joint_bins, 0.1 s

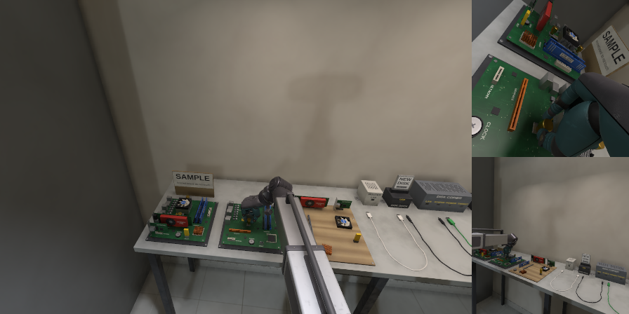R joints -1 87 180 35 -73 -72, 738 127 46, 0 0 -100, 39 92 0, 0, tips 15 35 121, 19 60 122, 6 35 84, -9 31 77, -18 32 68. Torso joints 635. Base. Camera 44 173 782, 85 1 -52, 2 -100 0

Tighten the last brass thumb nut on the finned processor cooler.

128 128 127 127 130 130 2 128 128 128 128 128 128 128 127 126 128 128 126 129 128 127 128 128 128 128
